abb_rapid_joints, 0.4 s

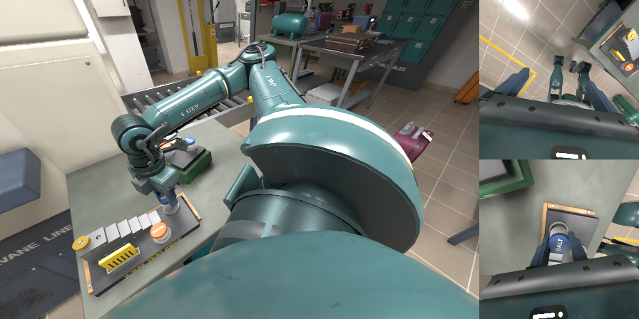R joints 104 62 -113 128 -91 78 -22, 353 -238 74, 0 -1 -100, -100 6 0, 35. L joints 131 50 -95 123 -53 98 -105, 307 173 296, 0 0 -100, 0 -100 0, 110. Torso joints 358. Base. Head -65 43. Camera 64 -75 471, 30 -66 -69, -91 -42 0
T_ROB_R: MoveAbsJ [104.1,61.7,-112.7,127.9,-91.4,78.2,-21.6], vmax, fine, tool0;
T_ROB_R: g_MoveTo 35.3;
T_ROB_L: MoveAbsJ [131.2,50.1,-95.2,123.4,-53.4,97.5,-105.4], vmax, fine, tool0;
T_ROB_L: g_MoveTo 110.0;
Set_torso [358.1];
Set_base [0.0,0.0,0.0];
Set_head [-65.3,43.4];

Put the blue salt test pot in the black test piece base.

T_ROB_R: MoveAbsJ [103.1,61.8,-113.1,127.8,-92.7,77.3,-21.9], vmax, fine, tool0;
T_ROB_R: g_MoveTo 27.2;
Set_base [0.1,0.0,0.0];
